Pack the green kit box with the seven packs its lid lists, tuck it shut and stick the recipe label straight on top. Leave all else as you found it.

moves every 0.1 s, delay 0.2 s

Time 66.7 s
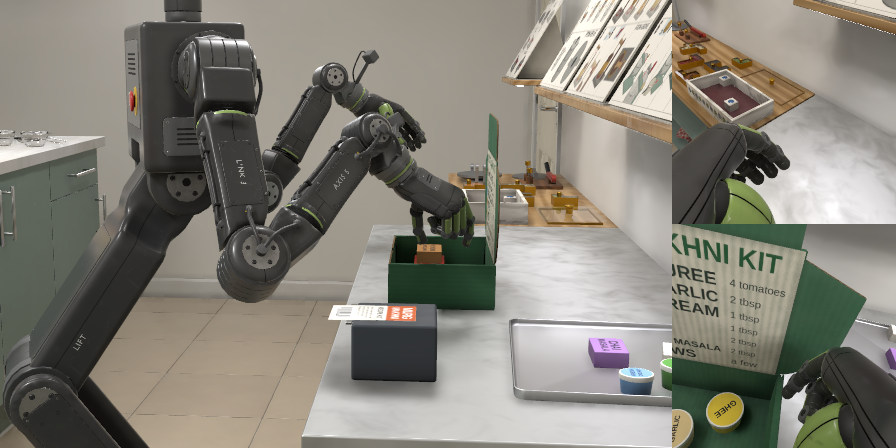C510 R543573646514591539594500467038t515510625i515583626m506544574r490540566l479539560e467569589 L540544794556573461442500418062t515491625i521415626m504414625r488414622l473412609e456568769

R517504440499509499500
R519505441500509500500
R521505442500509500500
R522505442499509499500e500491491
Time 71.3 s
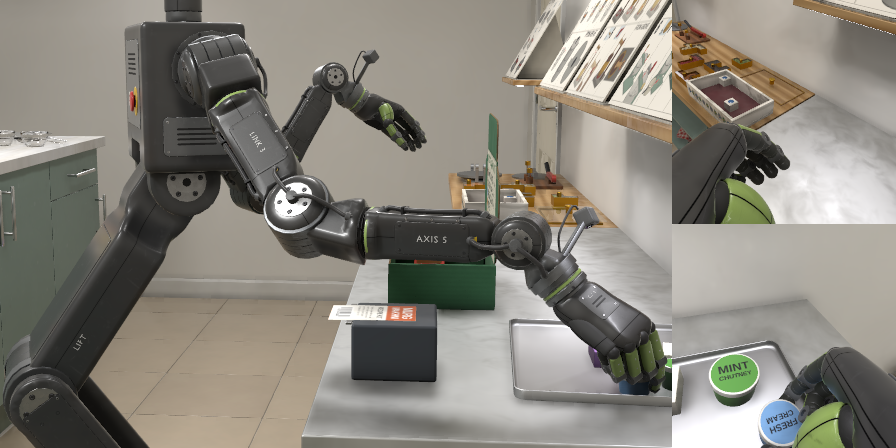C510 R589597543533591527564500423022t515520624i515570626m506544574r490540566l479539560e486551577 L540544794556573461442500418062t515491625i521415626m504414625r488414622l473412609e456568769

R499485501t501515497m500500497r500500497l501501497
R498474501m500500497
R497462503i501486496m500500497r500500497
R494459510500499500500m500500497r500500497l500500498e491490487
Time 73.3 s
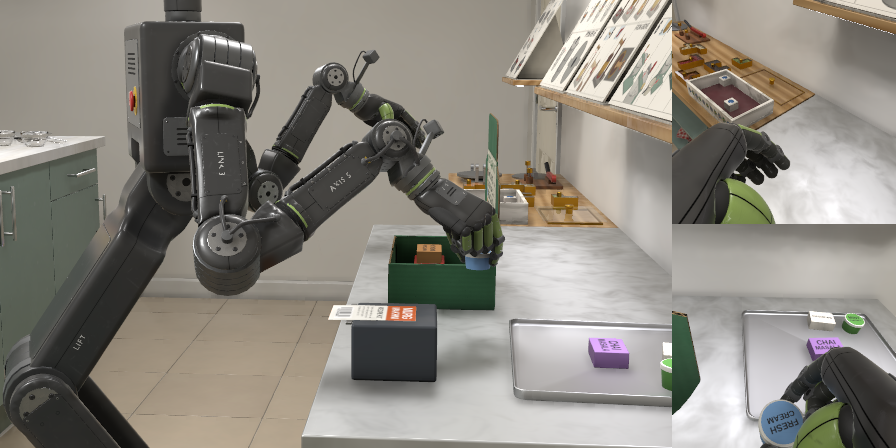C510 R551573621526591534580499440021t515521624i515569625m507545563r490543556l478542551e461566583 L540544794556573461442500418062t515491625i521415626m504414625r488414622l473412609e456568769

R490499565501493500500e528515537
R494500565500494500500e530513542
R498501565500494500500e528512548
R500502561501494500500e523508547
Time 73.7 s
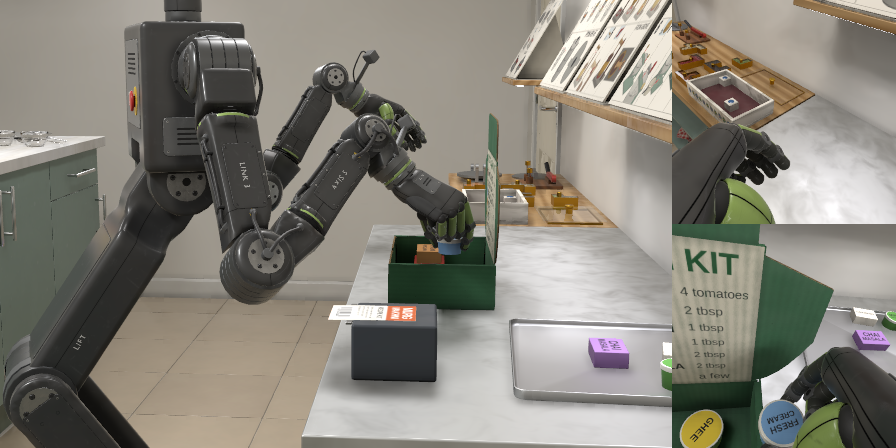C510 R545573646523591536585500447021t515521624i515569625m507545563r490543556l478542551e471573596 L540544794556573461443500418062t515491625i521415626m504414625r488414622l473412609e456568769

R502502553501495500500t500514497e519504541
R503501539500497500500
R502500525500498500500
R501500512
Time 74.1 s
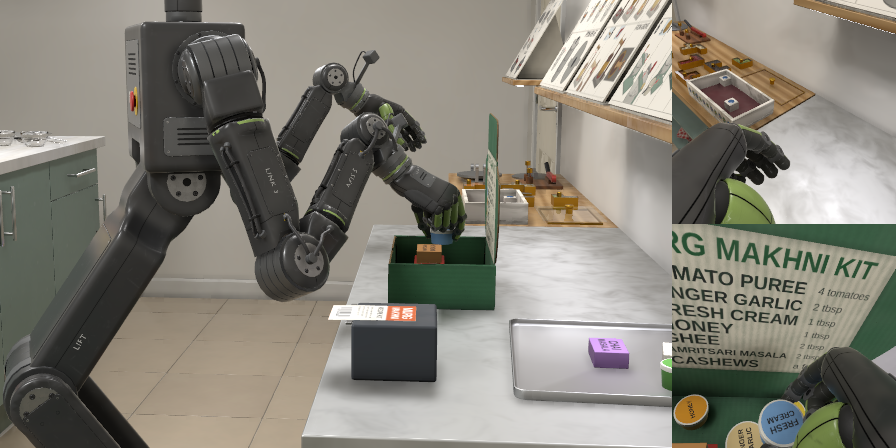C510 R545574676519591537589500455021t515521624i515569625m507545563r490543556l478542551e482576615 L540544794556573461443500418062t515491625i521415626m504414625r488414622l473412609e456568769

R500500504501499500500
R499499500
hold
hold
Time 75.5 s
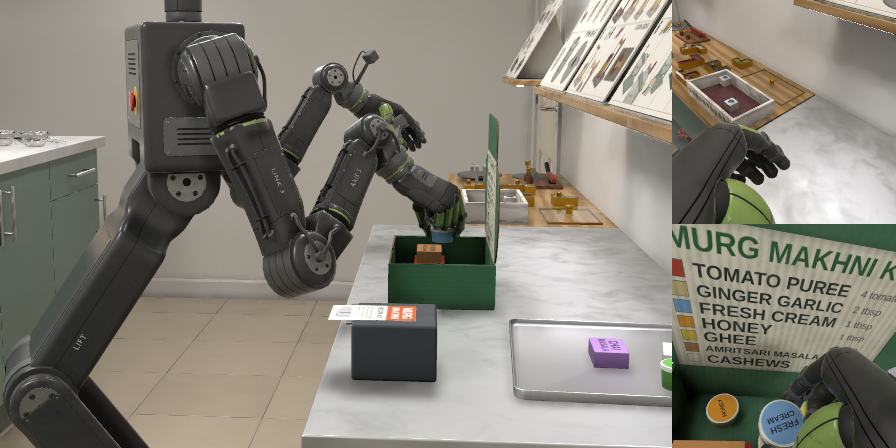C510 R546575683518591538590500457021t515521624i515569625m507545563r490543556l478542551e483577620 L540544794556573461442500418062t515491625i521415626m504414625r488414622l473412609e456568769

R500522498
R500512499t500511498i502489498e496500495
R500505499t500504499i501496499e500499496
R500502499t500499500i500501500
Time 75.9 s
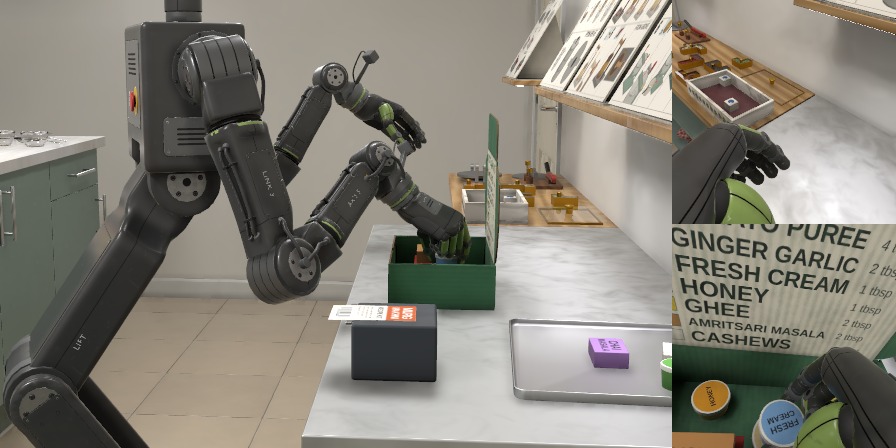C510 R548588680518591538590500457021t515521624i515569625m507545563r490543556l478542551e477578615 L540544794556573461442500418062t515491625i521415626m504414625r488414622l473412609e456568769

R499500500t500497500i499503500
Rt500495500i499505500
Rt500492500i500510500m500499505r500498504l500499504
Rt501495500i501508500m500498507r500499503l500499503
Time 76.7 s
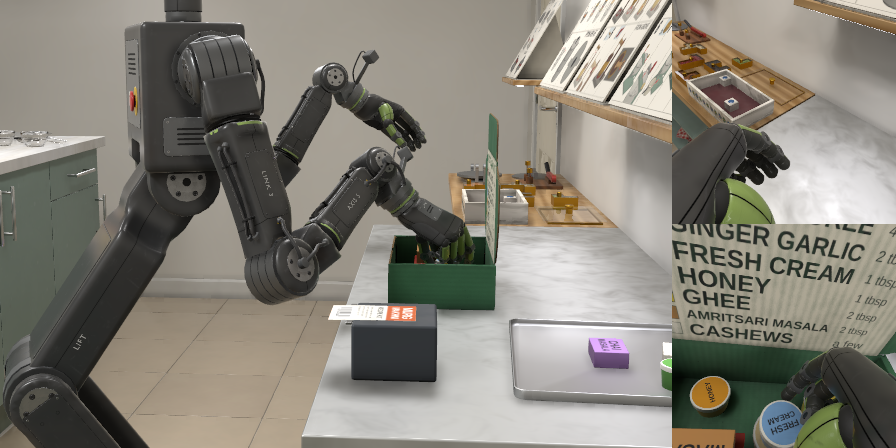C510 R548589680518591538590500457033t515513624i515580625m507543568r490542559l478541554e477578614 L540544794556573461442500418062t515491625i521415626m504414625r488414622l473412609e456568769

R499470498r500500502
R499462495499500500500
R498465487498500501500r500500502l501500502
R496475476496499502500r500499501e514492490
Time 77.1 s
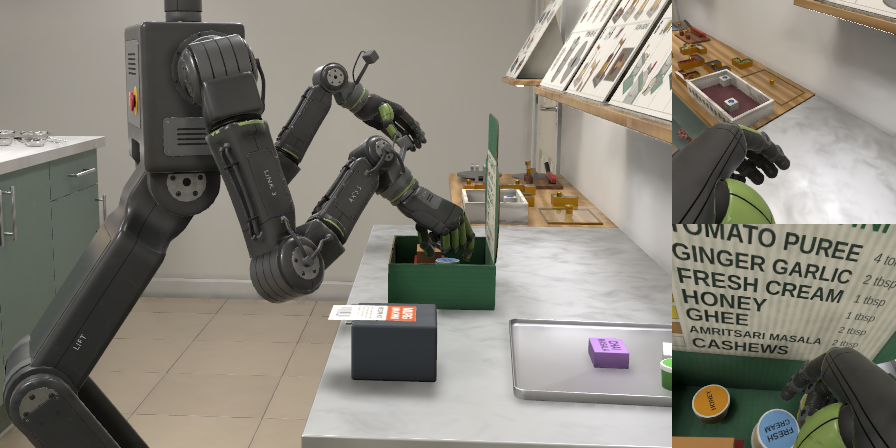C510 R547584680518591538590500457034t515513624i515580625m507544574r490541564l478539557e480577616 L540544794556573461442500418062t515491625i521415626m504414625r488414622l473412609e456568769

R495487460494499503500r500499501e505491473
R494495448493499503500e495490461
R492499441492498503500
R492500439491498504500
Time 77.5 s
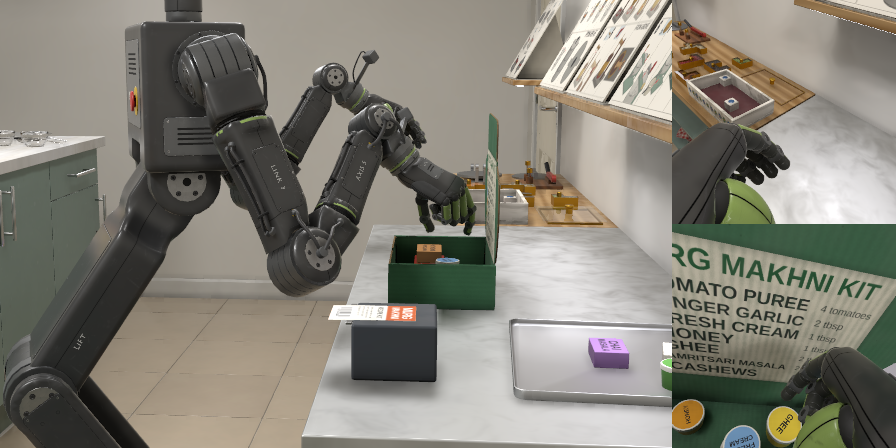C510 R546571670516593533590500457034t515513624i515580625m507544574r490541566l479539559e485574612 L540544794556573461442500418062t515491625i521415626m504414625r488414622l473412609e456568769

R492500439491499504500
R492500440491499504500
R494500440490498504500
R498500439490498504500
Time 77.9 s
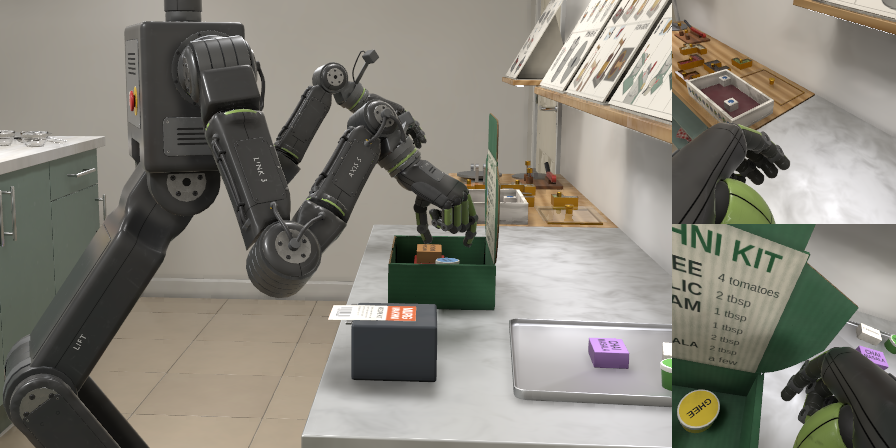C510 R543572643510597522591500460034t515513624i515580625m507544574r490540566l479539559e477568592 L540544794556573461442500418062t515491625i521415626m504414625r488414622l473412609e456568769

R505501440490498504500
R513502442489498504500
R524504446488498504500e501477480
R534505452488499504500e514477484
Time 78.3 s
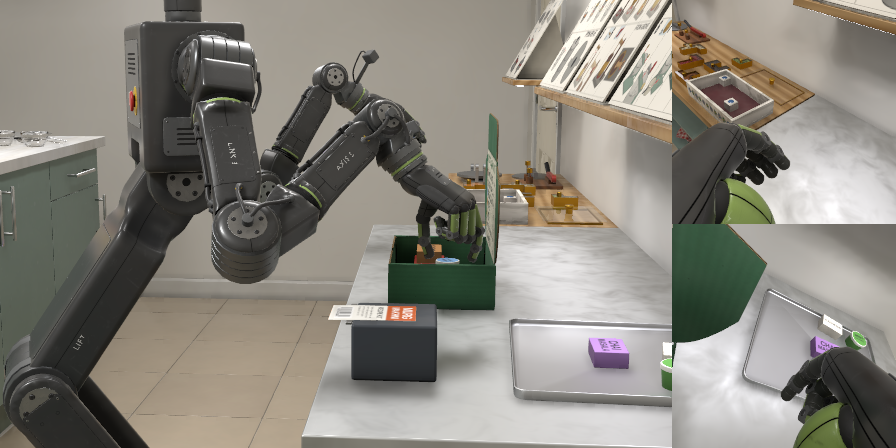C510 R542572616503600508593500463034t515513624i515580625m507544574r490540566l479539559e466558576 L540544794556573461442500418062t515491625i521415626m504414625r488414622l473412609e456568769

R544506460489499503500
R550506467489498503500
R554506473489498503500
R557506477490499502500
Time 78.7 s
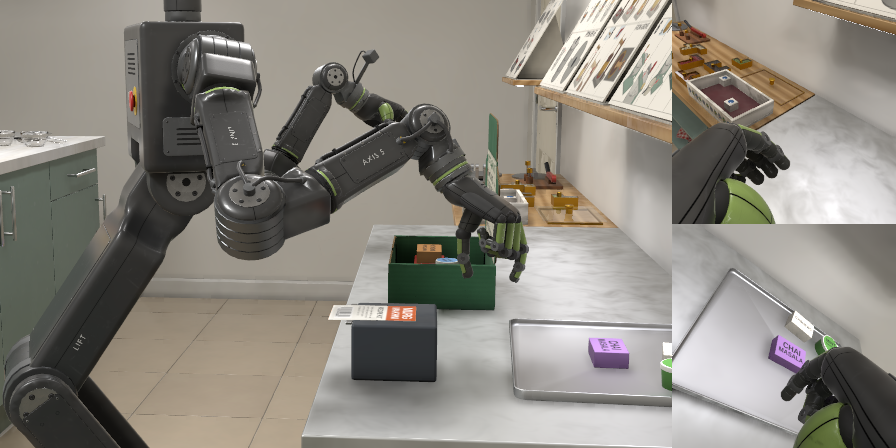C510 R556575594497600491594500465034t515513624i515580625m507544574r490540566l479539559e471549569 L540544794556573461442500418062t515491625i521415626m504414625r488414622l473412609e456568769

R558507479490499501500
R558507481491498501500
R556506482491498502500
R553506483491498501500
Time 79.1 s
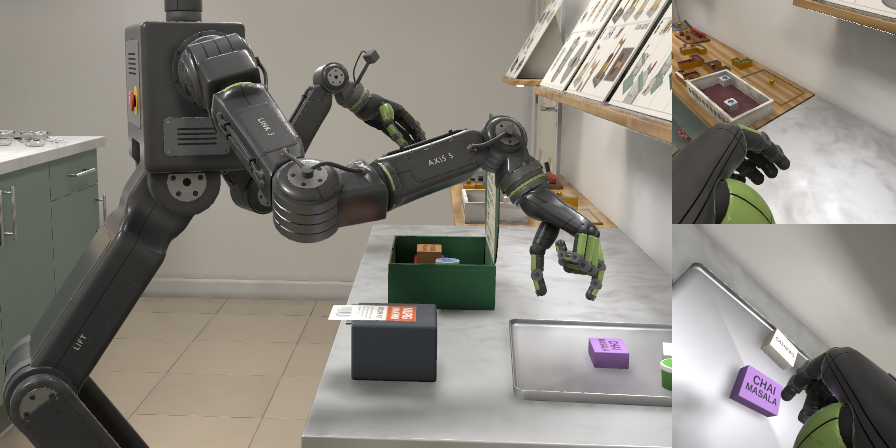C510 R580579582491597476595501467034t515513624i515580625m507544574r490540566l479539559e490545575 L540544794556573461443500418062t515491625i521415626m504414625r488414622l473412609e456568769

R548505485491498501500
R542503488492499500500
R531501492494499500500
R519500497496499499500
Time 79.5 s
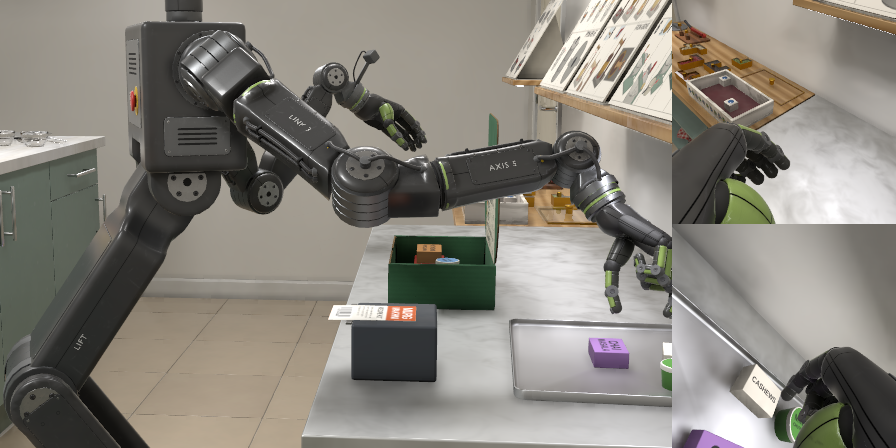C510 R603582572487593465595501470034t515513624i515580625m507544574r490540566l479539559e509541589 L540544794556573461443500418062t515491625i521415626m504414625r488414622l473412609e456568769

R509498500
R502497502499499499500
hold
R499498501
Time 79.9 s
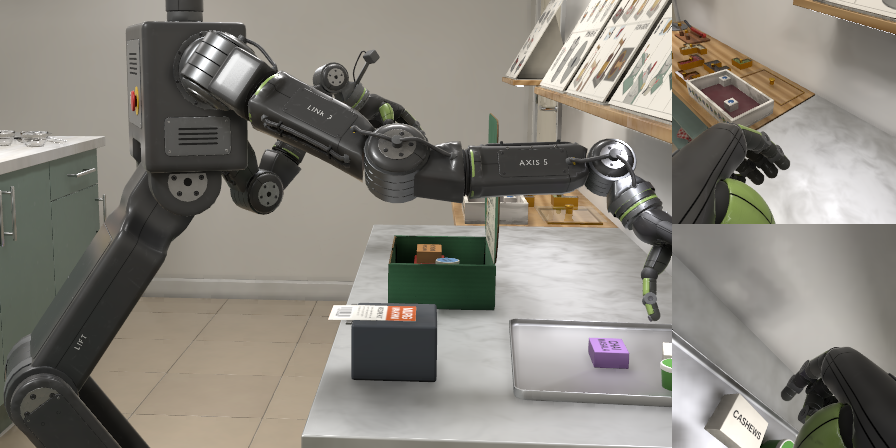C510 R612583569487591460595500470034t515513624i515580625m507544574r490540566l479539559e519535599 L540544794556573461442500418062t515491625i521415626m504414625r488414622l473412609e456568769

hold
hold
R498505500
R497514497499500500500
R496521496
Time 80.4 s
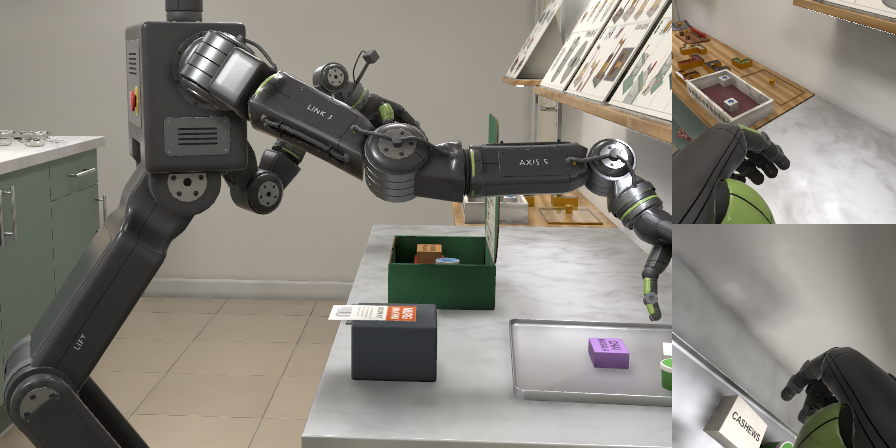C510 R612583569487591460596500471034t515513624i515580625m507544574r490540566l479539559e519535599 L540544794556573461442500418062t515491625i521415626m504414625r488414622l473412609e456568769

R497524497
R498521499
R498514501t500504500i500496500
R498507501t500512500i500488500
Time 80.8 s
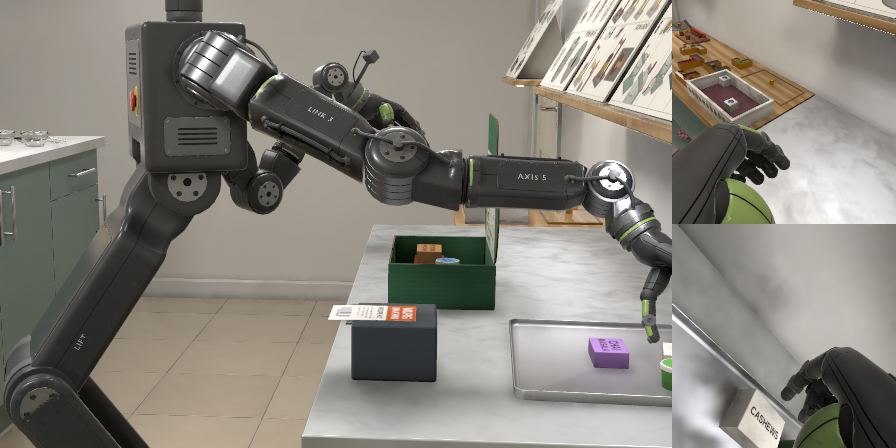C510 R611592567487590459596500471034t515513624i515580625m507544574r490540566l479539559e519537601 L540544794556573461442500418062t515491625i521415626m504414625r488414622l473412609e456568769

R498503501i500488500
Rt500511500i500488500
Rt500499500i500497499
Rt500505499i501492498m500500498r500500499l500500499
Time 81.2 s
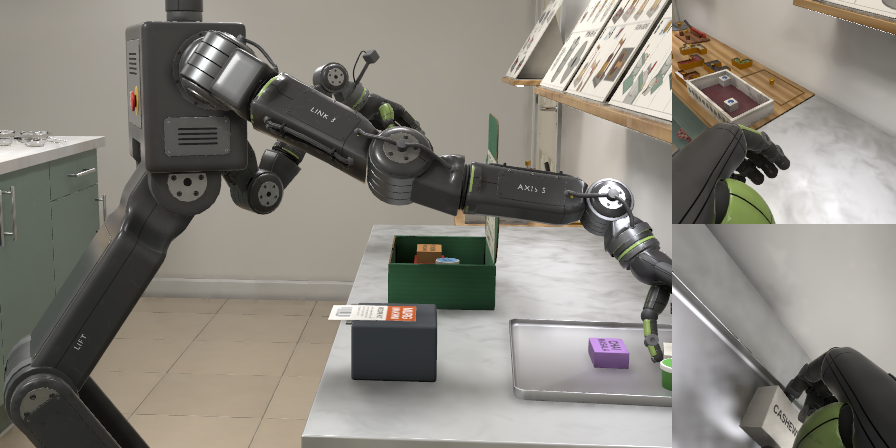C510 R611597567487590459596500471023t515521624i515572626m507544574r490540566l479539559e520537603 L540544794556573461442500418062t515491625i521415626m504414625r488414622l473412609e456568769

Rt501511497i502487496m500500497r500500497l500500497
Rt502515497i502487497
Rt502516497i502486497m500500497r500500497
R498497501m500500497r500500497l501501498
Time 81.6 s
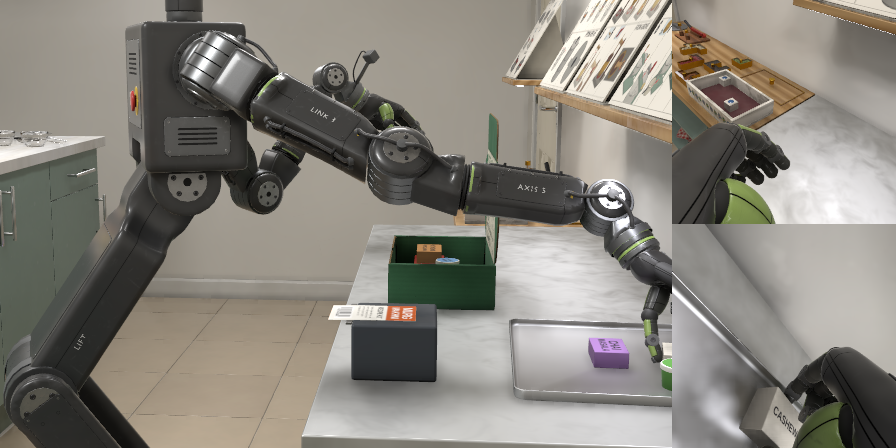C510 R611597567487590459596500471023t515520624i515571625m507544573r490540565l479539559e520537603 L540544794556573461442500418062t515491625i521415626m504414625r488414622l473412609e456568769

R498497502m500500497l501501498
R498497502m500500497r500500497l501501498
Rm500500497r500500497l500500498
hold
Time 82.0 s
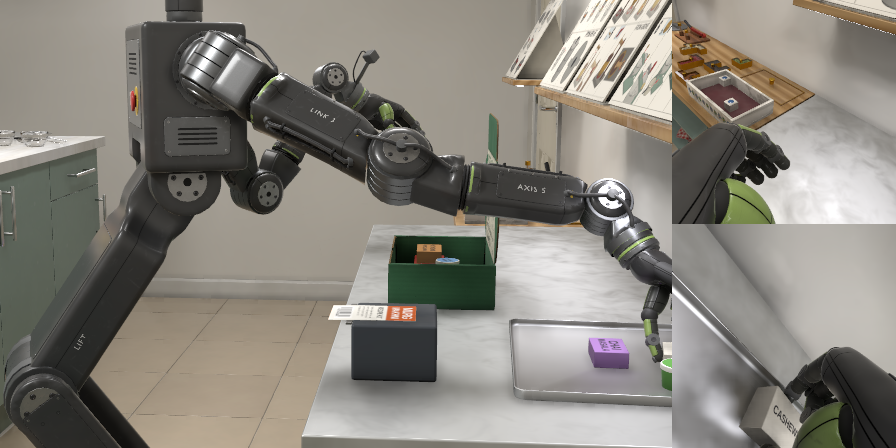C510 R611597568487590459596500471021t515521624i515571625m507544569r490540561l479540556e520537603 L540544794556573461442500418062t515491625i521415626m504414625r488414622l473412609e456568769

Rm500500497r500501497l500500498
R498496500
R498489500
R498479501m500501498r499501499l500501499
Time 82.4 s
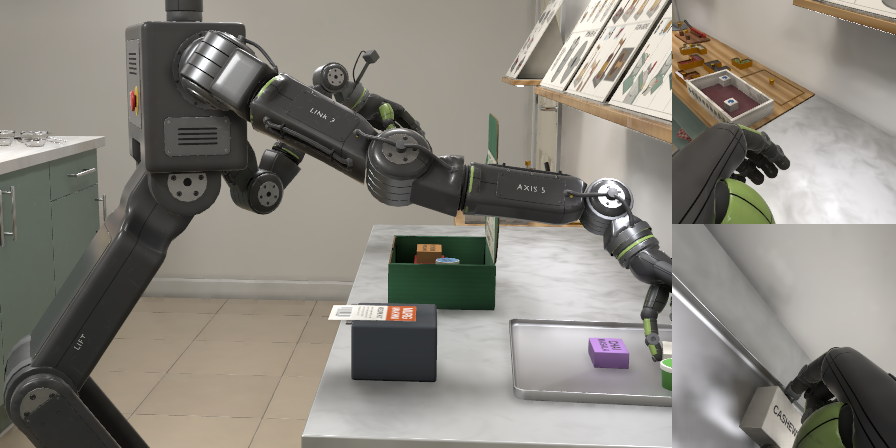C510 R611597568487590459596500471021t515521624i515571625m507544566r490541558l479540553e519537603 L540544794556573461442500418062t515491625i521415626m504414625r488414622l473412609e456568769

R496465502
R493454504500498500500
R486455510500494500500r500502499l500501499
R477464517500490500500
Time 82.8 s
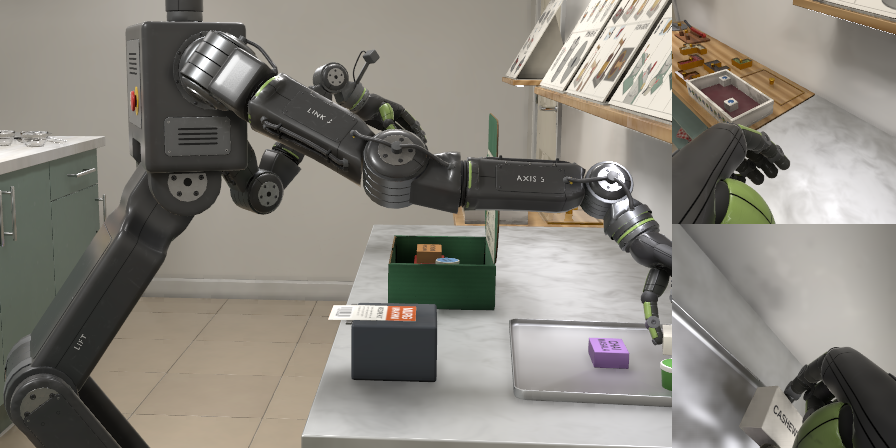C510 R611588568488590459596500471022t515521624i515571625m507545563r490542557l478541552e517537599 L540544794556573461442500418062t515491625i521415626m504414625r488414622l473412609e456568769

R466477525500485500500
R458487531500482501500e462506462
R451492536500479501500
R447494540501477501500
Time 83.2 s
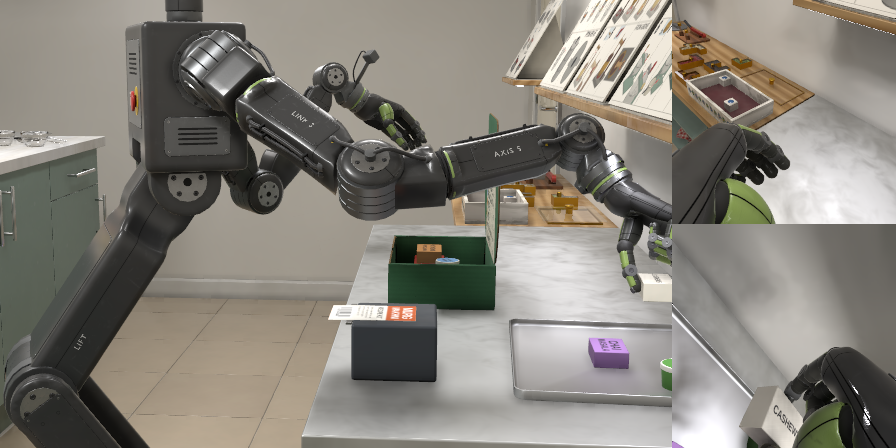C510 R605574573493590457598499482022t515521624i515571625m507545563r490543556l478542551e507541586 L540544794556573461442500418062t515491625i521415626m504414625r488414622l473412609e456568769

R445496542501476501500
R445496541501476501500
R445496541501476502500
R445496542501476502500
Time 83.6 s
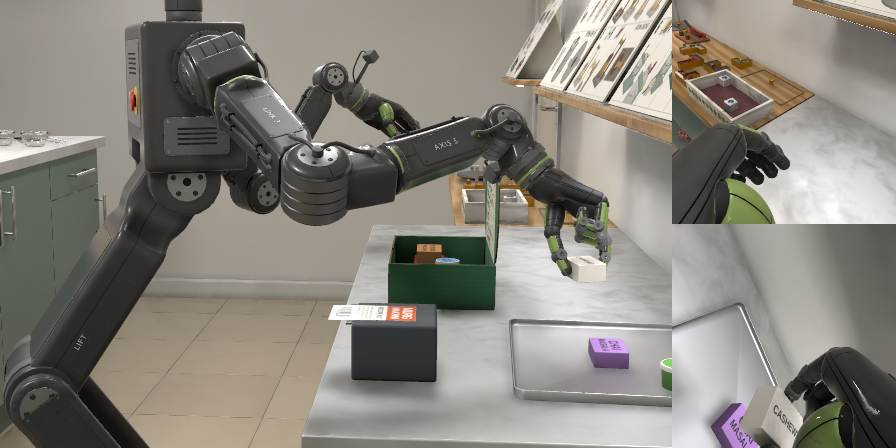C510 R582571591509590457598499518022t515521624i515571625m507545563r490543556l478542551e488538569 L540544794556573461442500418062t515491625i521415626m504414625r488414622l473412609e456568769

R447496543500475501500e477478484
R450497546500474501500e481491491
R455499549501474501500e490496496
R460500552501474501500e502494499
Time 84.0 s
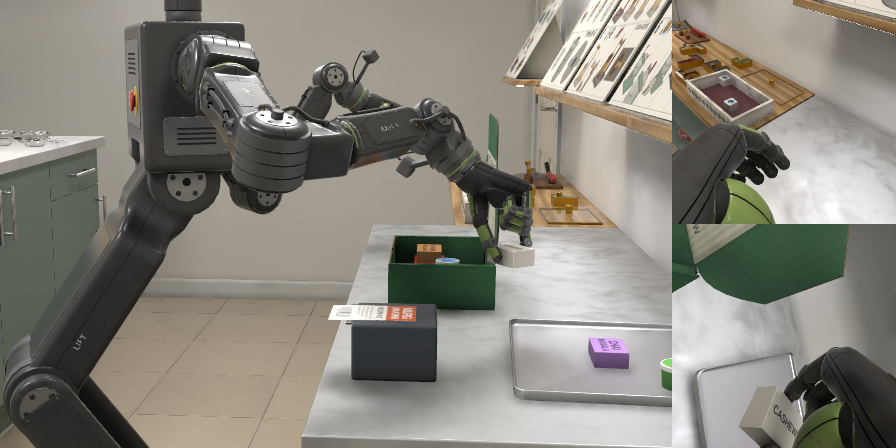C510 R562569607521590462588500548022t515521624i515571625m507545563r490543556l478542551e476527559 L540544794556573461442500418062t515491625i521415626m504414625r488414622l473412609e456568769

R466502556500474501500e513505505
R472503559501474501500e518525515
R480505561501474500500e522542525
R485506563501474500500e527547535
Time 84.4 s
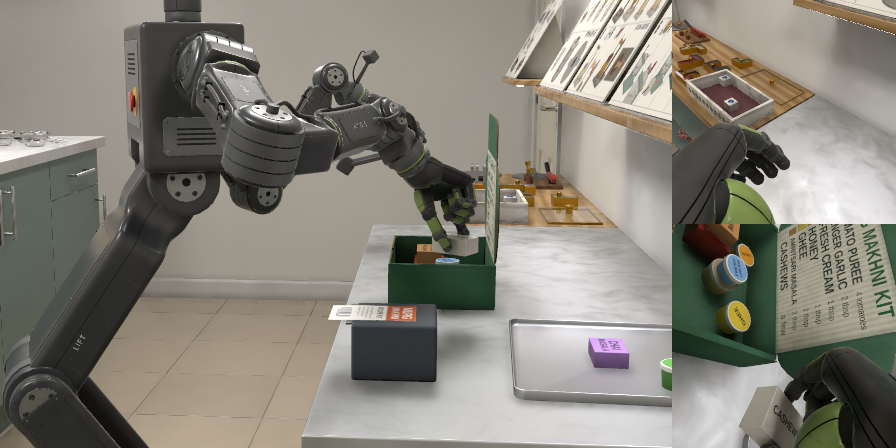C510 R543570632534590474559501581022t515521624i515571625m507545563r490543556l478542551e476527559 L540544794556573461442500418062t515491625i521415626m504414625r488414622l473412609e456568769

R490505559501476500500
R494504551501480500500
R495504537501486500500
R496502523500491500500
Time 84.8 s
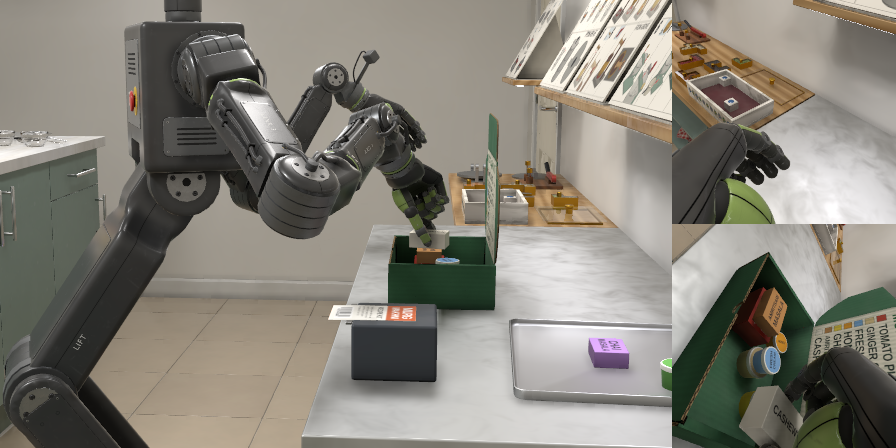C510 R537573659541590488525501597022t515521624i515571625m507545563r490543556l478542551e487545573 L540544794556573461443500418062t515491625i521415626m504414625r488414622l473412609e456568769

R498500511
R499499503501498500500
hold
hold
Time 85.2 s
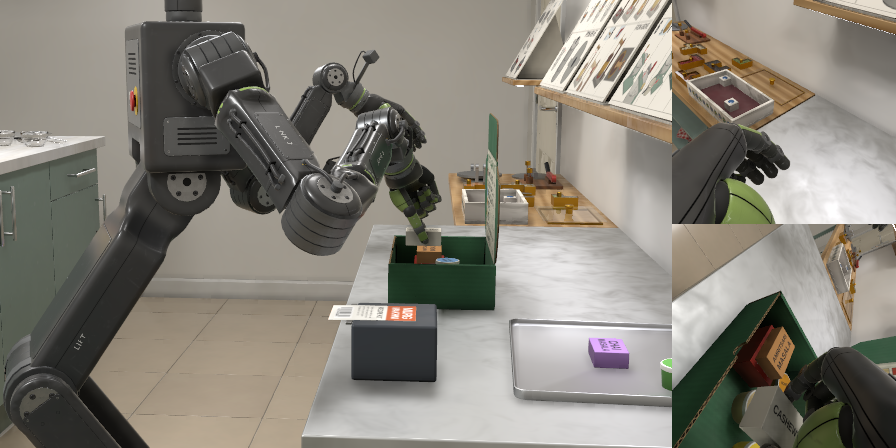C510 R536574671542590494510501599022t515521624i515571625m507545563r490543556l478542551e492551581 L540544794556573461442500418062t515491625i521415626m504414625r488414622l473412609e456568769

hold
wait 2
R500500499
hold
hold
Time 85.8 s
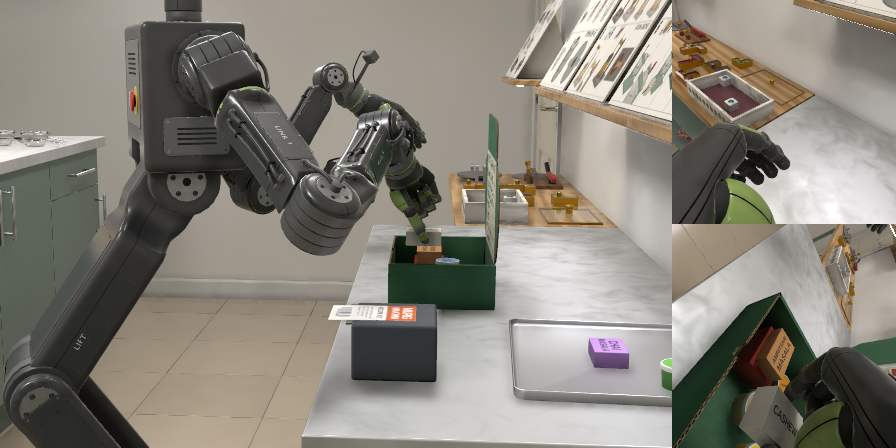C510 R536574671542590496510500600022t515521624i515571625m507545563r490543556l478542551e492551581 L540544794556573461442500418062t515491625i521415626m504414625r488414622l473412609e456568769

R498508496
R497518492
R497527492
R498532496
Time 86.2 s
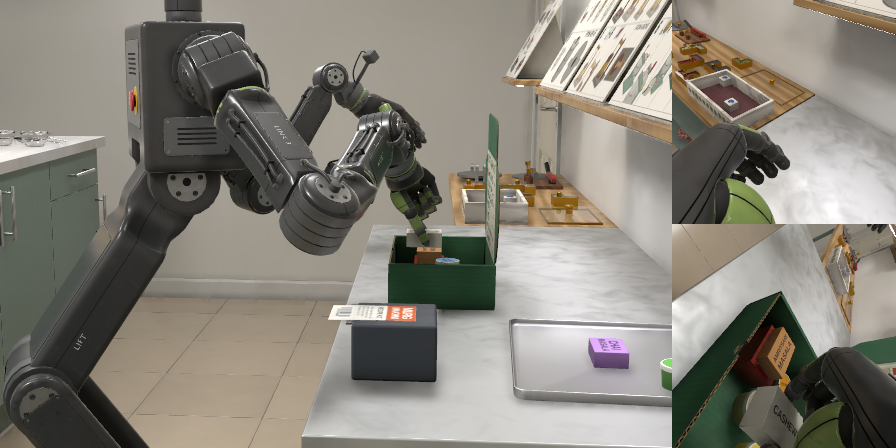C510 R536576670542590496510500600022t515521624i515571625m507545563r490543556l478542551e491551580 L540544794556573461442500418062t515491625i521415626m504414625r488414622l473412609e456568769

R498533499
R498530500500500500500
R499521500
R499512500t501511498i501489498
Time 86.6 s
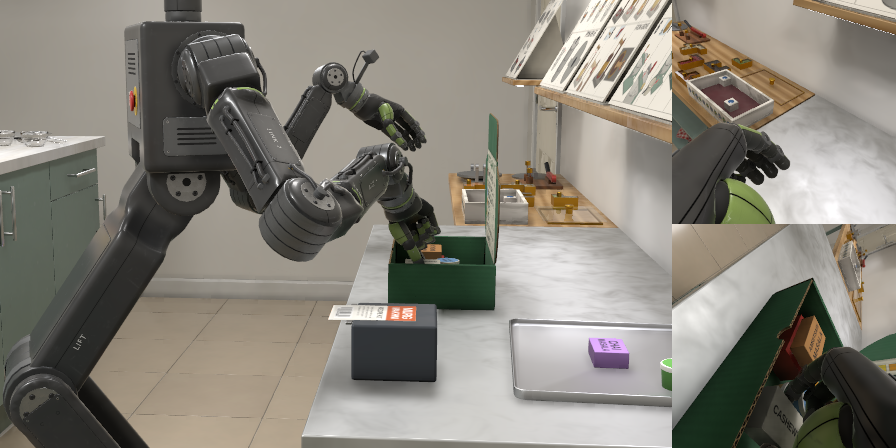C510 R535589668542591496510500600022t515521624i515571625m507545563r490543556l478542551e485553578 L540544794556573461442500418062t515491625i521415626m504414625r488414622l473412609e456568769

R499505500t500504499i500496499
R499502500t500499500i500501500
Rt500497500i500503500
Rt500495500i500505500
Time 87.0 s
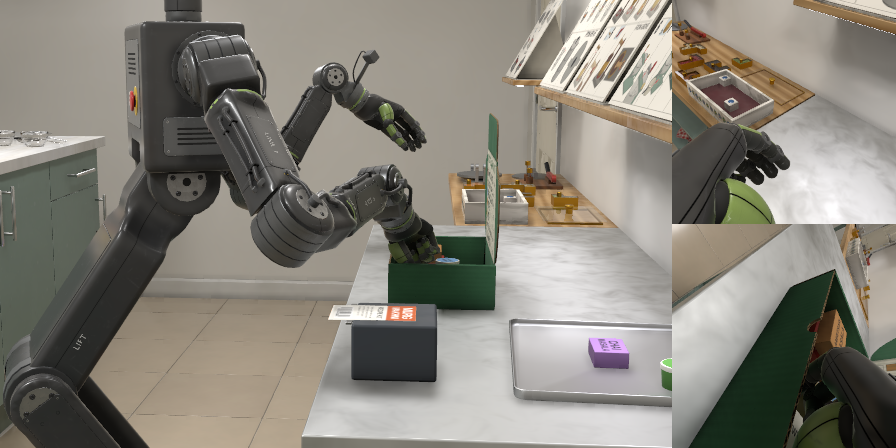C510 R535596668542591496510500600022t515521624i515571625m507545563r490543556l478542551e483554578 L540544794556573461442500418062t515491625i521415626m504414625r488414622l473412609e456568769

Rt500494500i500507500m500499505r500498504l501498503
Rt500496500i500505500m500499506r500499503l500499503
Rm500500507r500498507l500499504
R499498500m499500506r500499504l500499502
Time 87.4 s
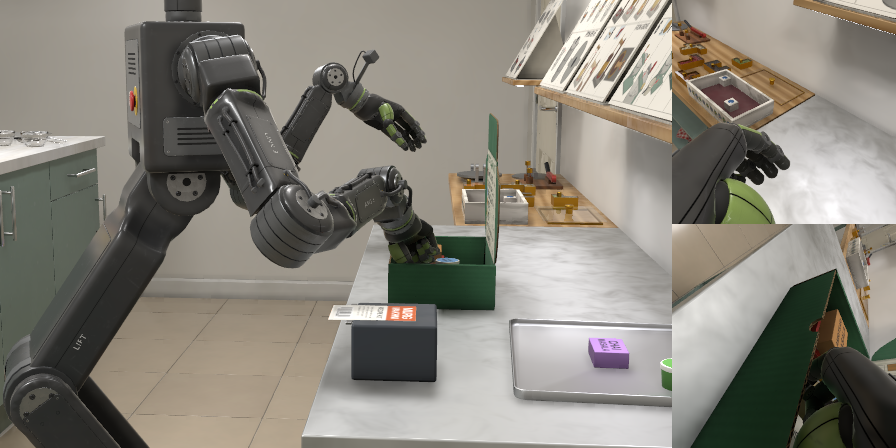C510 R535596668542591496510500600029t515516624i515576625m507545563r490543556l478542551e482555578 L540544794556573461442500418062t515491625i521415626m504414625r488414622l473412609e456568769

R499492500m499500505l501497504
R499483500t500501500m500499504r500500502l501498503
R500469499m500500502r500500502l501499503
R500457500500501500500r500500502
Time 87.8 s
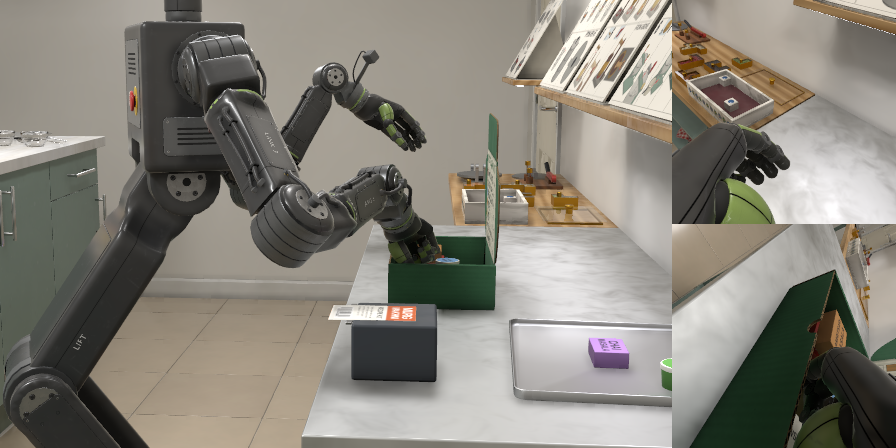C510 R535596668542591496510500600032t515514624i515579625m506544571r490541562l478540555e483554578 L540544794556573461442500418062t515491625i521415626m504414625r488414622l473412609e456568769

R501450505503504500500r500500502
R504448511507508499500l500500501e516503514
R508456518511514498500r500499501
R511467524514518497500r500499501
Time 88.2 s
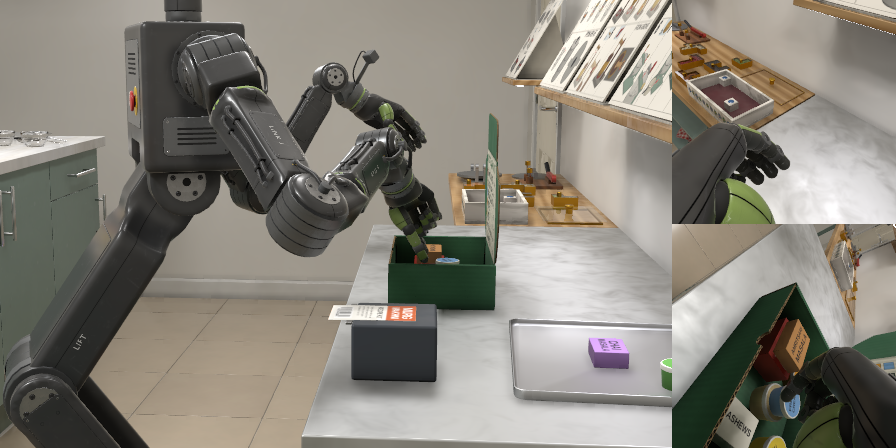C510 R536578669542591496512498599031t515515624i515579625m506544574r490541565l479539558e488550578 L540544794556573461442500418062t515491625i521415626m504414625r488414622l473412609e456568769

R512474526515520496500
R511479524515519496500
R508485518512514497500
R504490512507509498500
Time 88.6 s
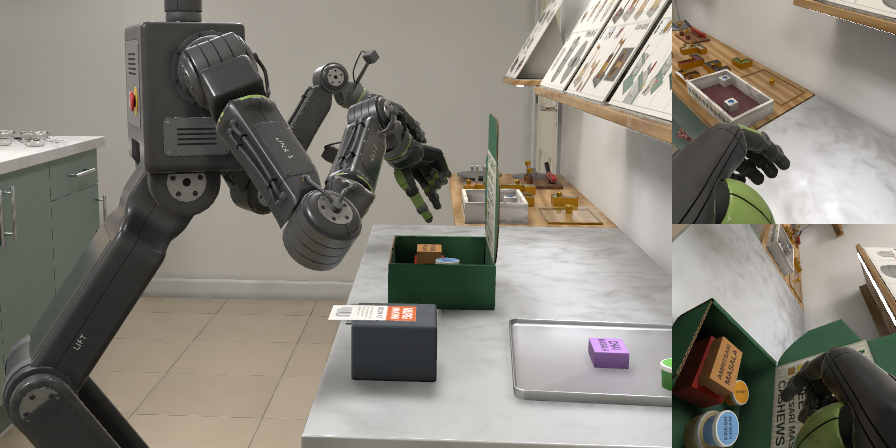C510 R540563678546589503536479591031t515515624i515579625m506544574r490540566l479539559e493559590 L540544794556573461442500418062t515491625i521415626m504414625r488414622l473412609e456568769

R502494505503505498500
hold
hold
B500500499
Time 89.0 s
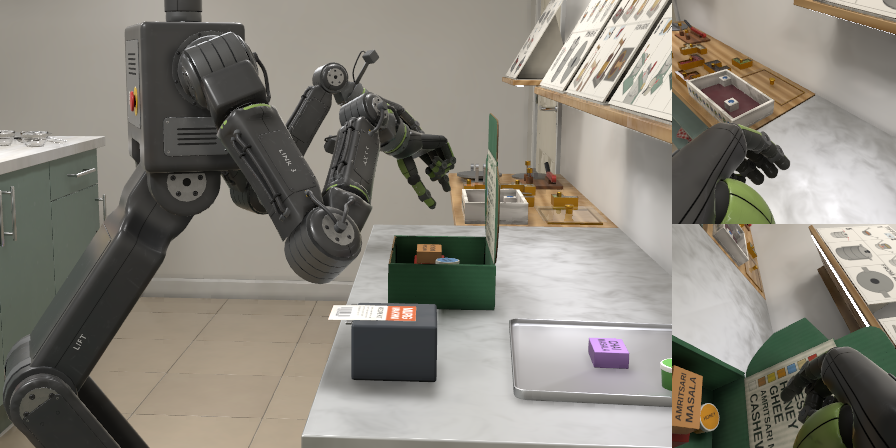C510 R543558684549587506548467581031t515515624i515579625m506544574r490540566l479539559e493565600 L540544794556573461442500418062t515491625i521415626m504414625r488414622l473412609e456568769

B496503491
B490507477
B484513461
B478517448
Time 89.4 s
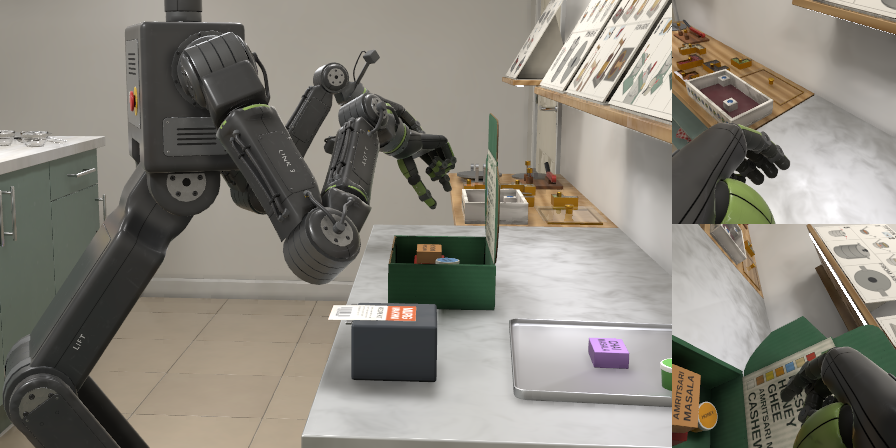C510 R543558683550587506549467581031t515515624i515579625m506544574r490540566l479539559e491565600 L541544793555573460442500419062t515491625i521415626m504414625r488414622l473412609e456568769

B474521438
B472522432
B472523431
R501500501 B474521436
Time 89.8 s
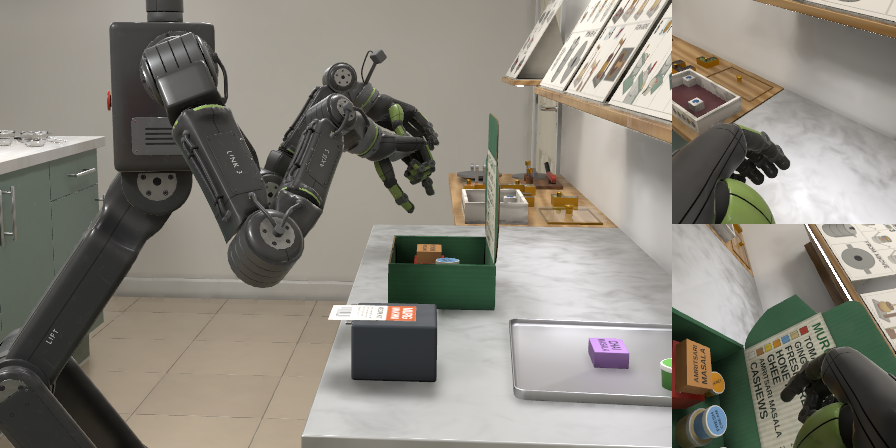C510 R531558670550587498560467572031t515515624i515579625m506544574r490540566l479539559e468565595 L545544780549573453430500428062t515491625i521415626m504414625r488414622l473412609e459568768

B478518444
B482514456
B488510470
B495504487
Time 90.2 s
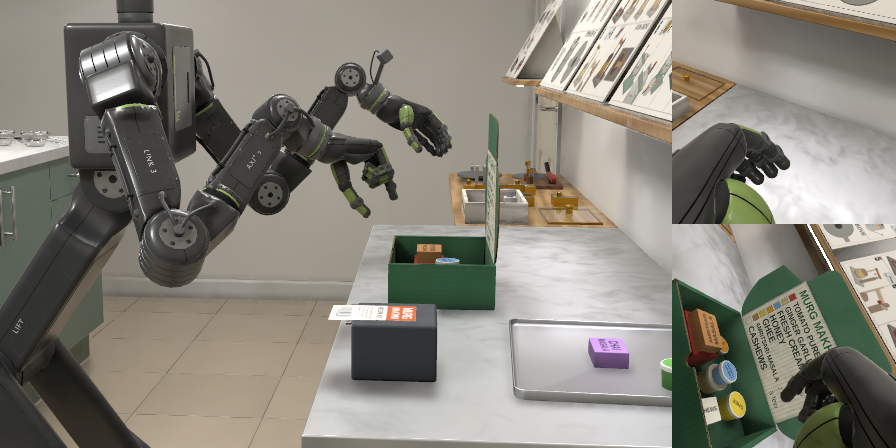C510 R514558657549586489573467560031t515515624i515579625m506544574r490540566l479539559e437565595 L548544761539573444418500443062t515491625i521415626m504414625r488414622l473412609e462568766

hold
hold
hold
hold
